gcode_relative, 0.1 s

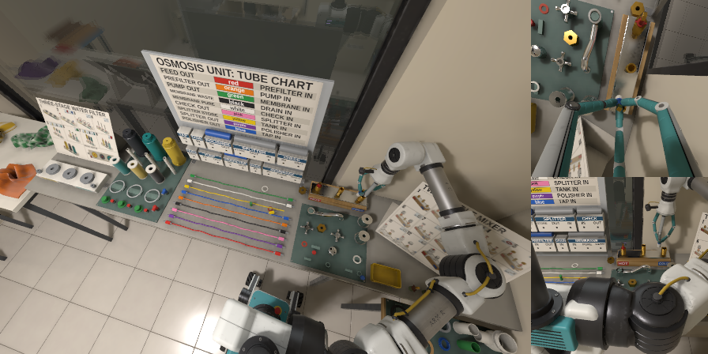R 644 -221 133, 2 8 -100, 98 -21 0, 6, tips 0 -10 199, 9 4 199, -7 4 199. Base. Camera 101 16 971, 47 19 -86, 36 -93 -1

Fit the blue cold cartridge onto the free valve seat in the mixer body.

G91 G1 X3.2 Y-5.8 Z0.0 A-0.5 B-0.4 C3.7 S0.0
